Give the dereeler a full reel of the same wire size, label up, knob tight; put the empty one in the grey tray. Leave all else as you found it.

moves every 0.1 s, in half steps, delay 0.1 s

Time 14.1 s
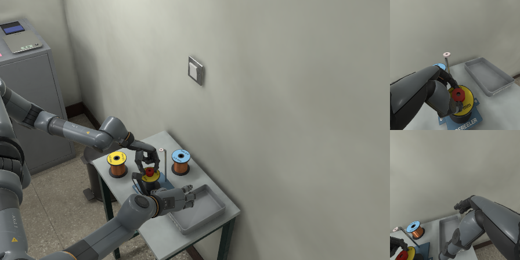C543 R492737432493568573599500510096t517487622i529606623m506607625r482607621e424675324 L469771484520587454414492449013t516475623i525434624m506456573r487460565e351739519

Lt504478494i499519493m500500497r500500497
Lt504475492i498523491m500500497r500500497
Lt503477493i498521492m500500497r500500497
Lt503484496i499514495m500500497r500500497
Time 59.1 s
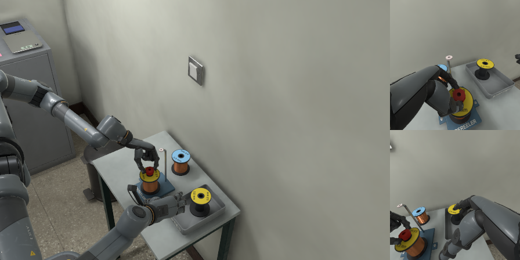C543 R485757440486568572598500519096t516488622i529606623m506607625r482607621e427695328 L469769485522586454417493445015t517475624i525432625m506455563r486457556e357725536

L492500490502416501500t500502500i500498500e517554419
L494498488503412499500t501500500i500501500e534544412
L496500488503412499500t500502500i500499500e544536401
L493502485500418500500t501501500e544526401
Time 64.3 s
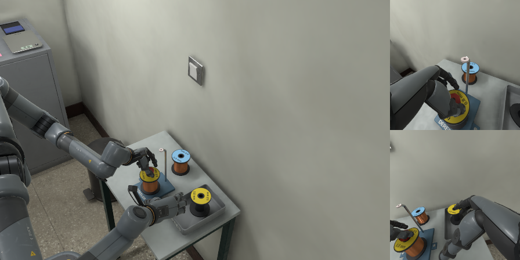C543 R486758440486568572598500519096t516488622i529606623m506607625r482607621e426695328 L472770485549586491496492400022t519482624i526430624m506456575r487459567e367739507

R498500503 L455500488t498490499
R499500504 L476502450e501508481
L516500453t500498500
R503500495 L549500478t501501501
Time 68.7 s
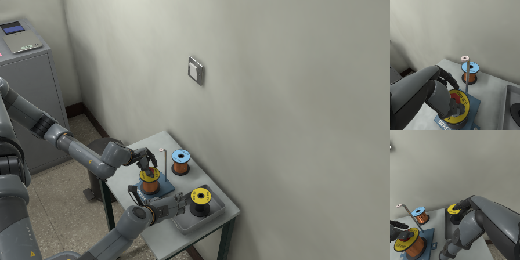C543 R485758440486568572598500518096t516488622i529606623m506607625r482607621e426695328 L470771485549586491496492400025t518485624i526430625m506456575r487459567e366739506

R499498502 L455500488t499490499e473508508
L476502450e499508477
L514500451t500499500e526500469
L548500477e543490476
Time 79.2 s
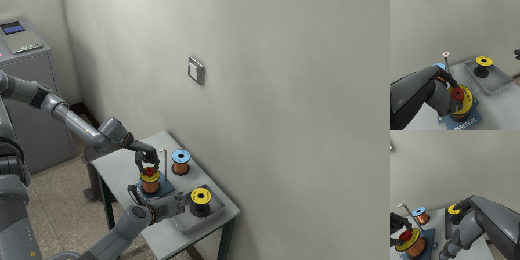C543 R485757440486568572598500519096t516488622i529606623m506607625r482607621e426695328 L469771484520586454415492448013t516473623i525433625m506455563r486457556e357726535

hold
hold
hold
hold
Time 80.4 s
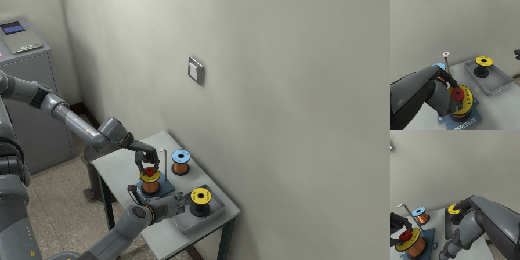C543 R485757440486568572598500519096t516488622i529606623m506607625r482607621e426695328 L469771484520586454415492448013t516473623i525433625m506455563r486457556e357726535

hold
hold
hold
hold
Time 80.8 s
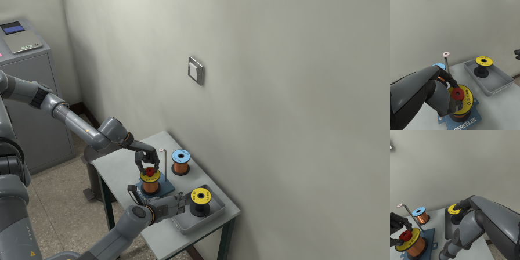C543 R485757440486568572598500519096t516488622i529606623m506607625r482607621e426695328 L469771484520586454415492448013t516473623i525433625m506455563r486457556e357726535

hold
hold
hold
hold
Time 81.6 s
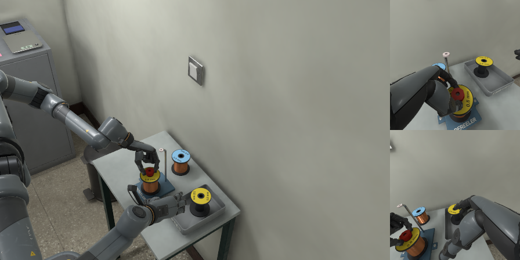C543 R485757440486568572598500519096t516488622i529606623m506607625r482607621e426695328 L469771484520586454415492448013t516473623i525433625m506455563r486457556e357726535

hold
hold
hold
hold
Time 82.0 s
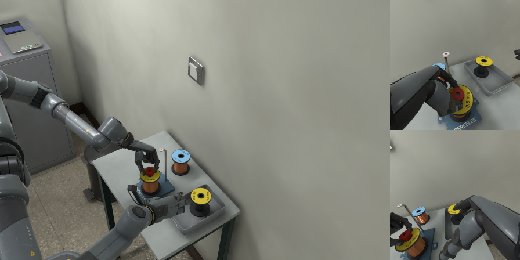C543 R485757440486568572598500519096t516488622i529606623m506607625r482607621e426695328 L469771484520586454415492448013t516473623i525433625m506455563r486457556e357726535

hold
hold
hold
hold
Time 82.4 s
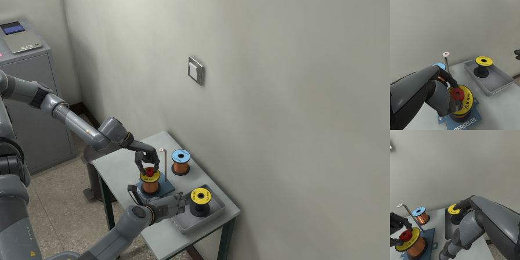C543 R485757440486568572598500519096t516488622i529606623m506607625r482607621e426695328 L469771484520586454415492448013t516473623i525433625m506455563r486457556e357726535

hold
hold
hold
hold
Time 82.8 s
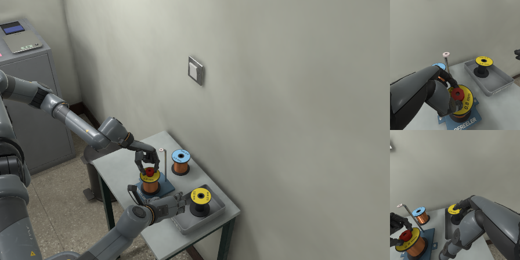C543 R485757440486568572598500519096t516488622i529606623m506607625r482607621e426695328 L469771484520586454415492448013t516473623i525433625m506455563r486457556e357726535

hold
hold
hold
hold
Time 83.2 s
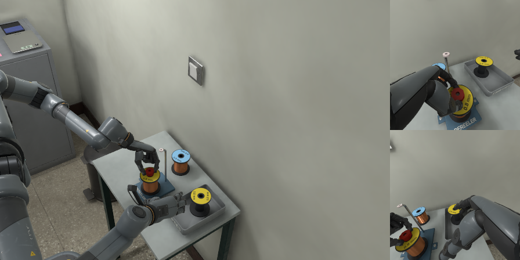C543 R485757440486568572598500519096t516488622i529606623m506607625r482607621e426695328 L469771484520586454415492448013t516473623i525433625m506455563r486457556e357726535

hold
hold
hold
hold
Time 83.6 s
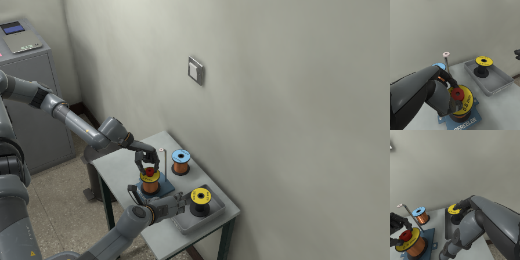C543 R485757440486568572598500519096t516488622i529606623m506607625r482607621e426695328 L469771484520586454415492448013t516473623i525433625m506455563r486457556e357726535

hold
hold
hold
hold
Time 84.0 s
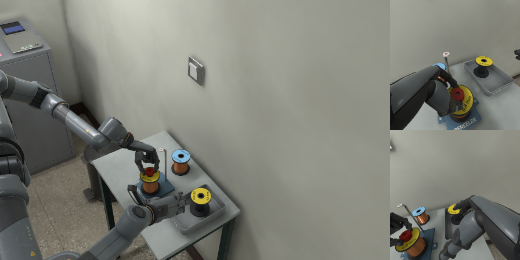C543 R485757440486568572598500519096t516488622i529606623m506607625r482607621e426695328 L469771484520586454415492448013t516473623i525433625m506455563r486457556e357726535

hold
hold
hold
hold
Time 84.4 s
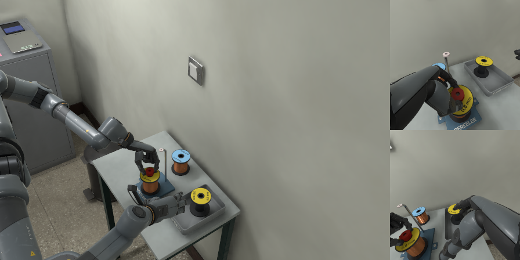C543 R485757440486568572598500519096t516488622i529606623m506607625r482607621e426695328 L469771484520586454415492448013t516473623i525433625m506455563r486457556e357726535

hold
hold
Lt501486496i499513496
Lt500499500i500501500
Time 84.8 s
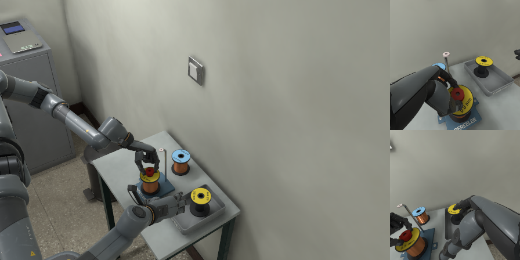C543 R485757440486568572598500519096t516488622i529606623m506607625r482607621e426695328 L469771484520586454415492448013t516473623i525433625m506455563r486457556e357726535

Lt500501500i500499500
Lt500501500i500499500
L500500500t499501500i500498500
Lt499502500i500498500
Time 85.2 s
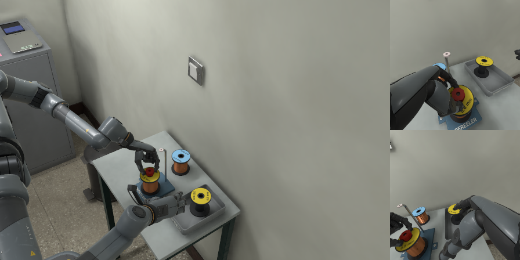C543 R485757440486568572598500519096t516488622i529606623m506607625r482607621e426695328 L469771484520587454415492448016t516476624i526431625m506455563r486457556e357726535

Lt500506500i501495500m500501504r500501503
Lm500501507r500502506
Lt501503500i500498500m500502507r500502508
Lm500500506r500501506
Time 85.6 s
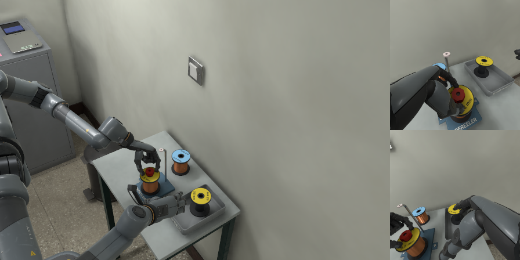C543 R485757440486568572598500519096t516488622i529606623m506607625r482607621e426695328 L469771484520587454415492449024t516481624i526426625m506456568r487459560e357726535

L497498498500478500500t501501500i500499500m500500505r500500504
L492498494502434501500i500499500r500500503
L490500490502400501500t500498500i500501500e511568403
L492500487501386498500t500490499i499508499m500499500r500501500e536556384
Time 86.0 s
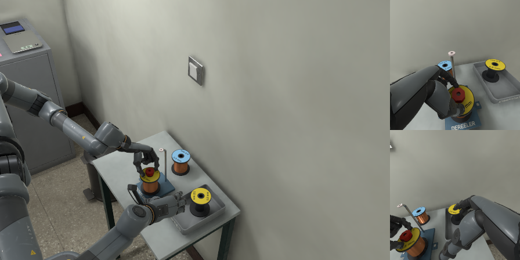C543 R485757440486568572598500519096t516488622i529606623m506607625r482607621e426695328 L468771484532587462435491425024t517482624i526425625m506457574r487460566e356731529

L495500487501406498500t500495500i500504500m500500501r500500501
L498500492503450499500t500495500i500504500
Lt500500501i500498500
L499500502500498500500t501486496i499515496m500500499r500500499
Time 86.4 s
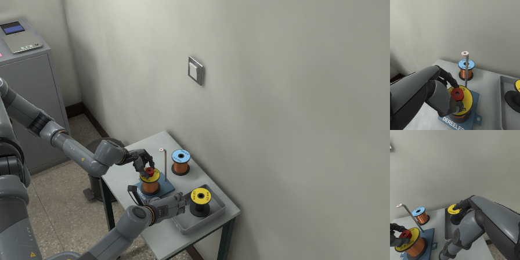C543 R485758440486568572598500519096t516488622i529606623m506607625r482607621e426695328 L468771483548587485482493402016t517476624i526430625m506457575r487460567e363739510

Lt503469488i497530488m500500497r500500497
Lt506458479i497539479
Lt506459480i497538480m500500497r500500497
Lt507459480i497540479m500500497r500500497
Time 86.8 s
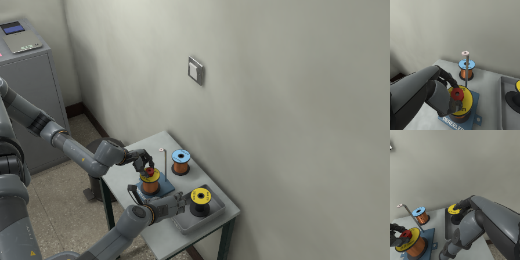C543 R485757440486568572598500519096t516488622i529606623m506607625r482607621e426695328 L468771483548587485483492402011t516473623i525433624m506457572r487460564e363739510

Lt507460481i497539480m500500497r500500497
Lt506463483i497536482m500500497r500500497
Lt505466486i497534485m500500497r500500497
L498500503500508500500t505470489i497530488m500500497
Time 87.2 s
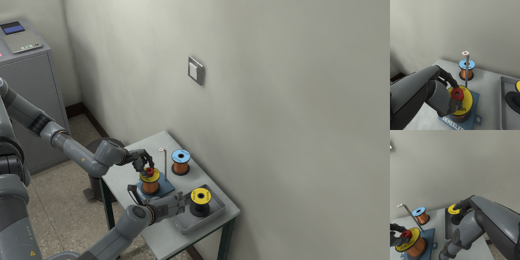C543 R485757440486568572598500519096t516488622i529606623m506607625r482607621e426695328 L468771483548586485483492402011t516472623i525433624m506456569r487460561e363739510

L499500504500520500500t505472490i498528489m500500497r500499497
L499500504500530500500t505474491i498526490m500500497
L501500506500534500500t503476492i498523492
L502500504500530500500t501476492i498521492m500499498r500499499
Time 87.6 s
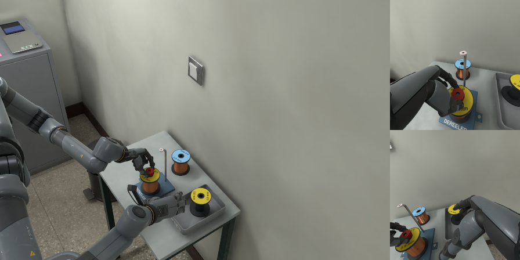C543 R485757440486568572598500519096t516488622i529606623m506607625r482607621e426695328 L468771483545587478468492406013t519474624i525433624m506456565r487459557e361739514

L499500497500492500500t499476492i498520493
Lm500499499r500499499
hold
hold
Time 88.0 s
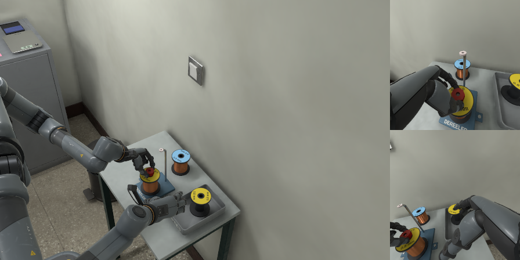C543 R485757440486568572598500519096t516488622i529606623m506607625r482607621e426695328 L468771483545587479470492405014t518475624i525434624m506455563r486458557e360739514

hold
Lt500473491i498523491
L500500500500500500500t500480494i499517494
Lt500493499i500506499
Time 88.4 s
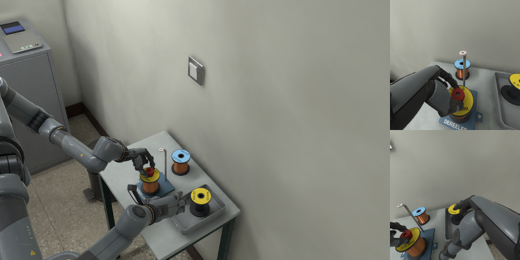C543 R485757440486568572598500519096t516488622i529606623m506607625r482607621e426695328 L468771483545587479470492405014t518475624i525434624m506455563r486458556e361739513

L497500501500500500500t500501500i500499500
L499502502t500501500i500499500
L499502502500498500500
L496496502
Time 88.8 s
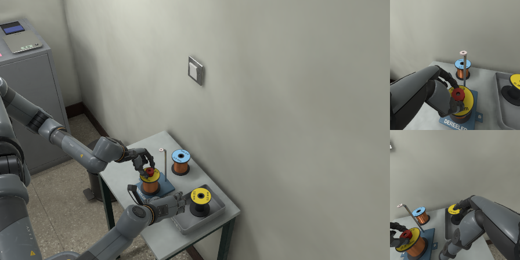C543 R485757440486568572598500519096t516488622i529606623m506607625r482607621e426695328 L468771483545587479471492405017t518477624i525432624m506455563r486458556e360739513

L492488502498498499500t500503500i500497500
L485476504t499511499i501490500m500501504r500501504e493498510
L480468508500498500500t499505500i500494501m500501506r500501505e491498513
L475468519500496500500t499506500i501492501m500500506r500502506e484500516
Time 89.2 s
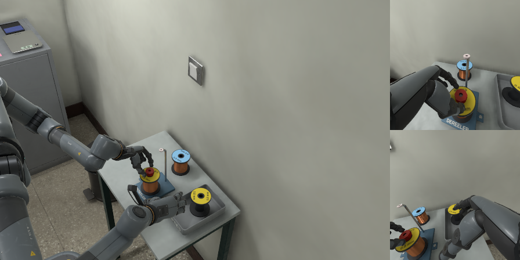C543 R485757440486568572598500519096t516488622i529606623m506607625r482607621e426695328 L466768484546586479472492404026t518483624i526425624m506456565r487458558e359739514

L473474532499492497500i500497500m500500506r500501505e473500518
L473482547498490496500t500507500i501492500m500500505r500501505e466500520
L473488557499488494500t500501500i500498500m500500504e461500521
L471490563499486494500t500506500i501494500e459500520
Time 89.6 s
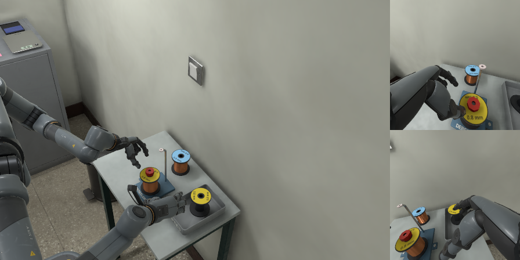C543 R485757440486568572598500519096t516488622i529606623m506607625r482607621e426695328 L460762492549585481478492403034t517488624i527418625m506456573r487460565e354739518

L471490563497484493500t500503500i500497500m500500502r500500501e459498520
L471490563497484493500t500508500i501492500m500500501e459496520
L474490562499486494500t500503500i500497500
L474492562499486494500t500507500i501494500
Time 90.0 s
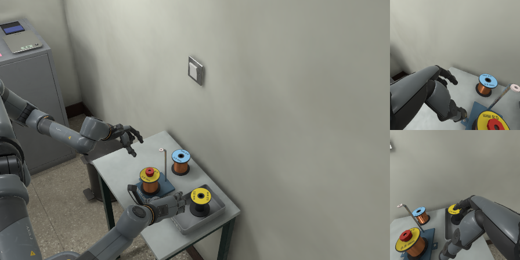C543 R485757440486568572598500519096t516488622i529606623m506607625r482607621e426695328 L454760506555582486488491401043t517493624i527412625m506456575r487460566e345739522

L471492563499486494500t500504500
L471492560499486494500t500508500i501492500e463490515
L475490553499488494500t500504500i500497500e467490516
L483494539498490496500t500505500i500497500e477494508
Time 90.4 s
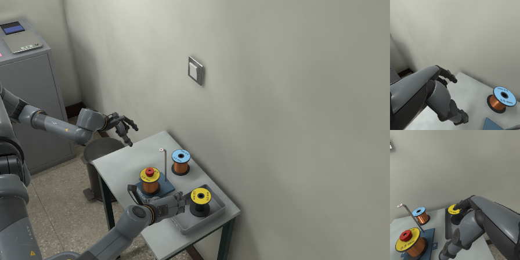C543 R485757440486568572598500519096t516488622i529606623m506607625r482607621e426695328 L448758519560580491498490401053t517501624i528405625m506456575r487460566e336737526

L489496526499494497500
hold
L498500503
hold
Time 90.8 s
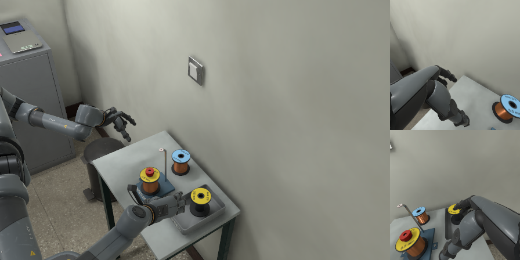C543 R485757440486568572598500519096t516488622i529606623m506607625r482607621e426695328 L446757524562578492501489401057t517504624i528404625m506456575r487460566e332736527

hold
hold
hold
hold
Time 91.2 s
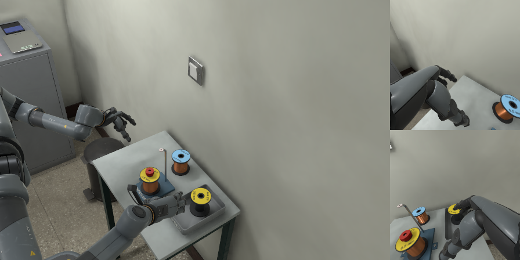C543 R485757440486568572598500519096t516488622i529606623m506607625r482607621e426695328 L446757524561579493501490401058t517504624i528404625m506456575r487460566e332736527

hold
hold
hold
hold
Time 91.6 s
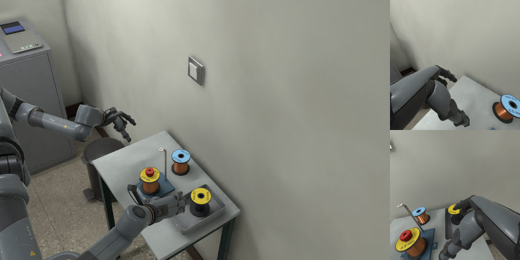C543 R485757440486568572598500519096t516488622i529606623m506607625r482607621e426695328 L446757524561579493501490401058t517504624i528404625m506456575r487460566e332736527

done
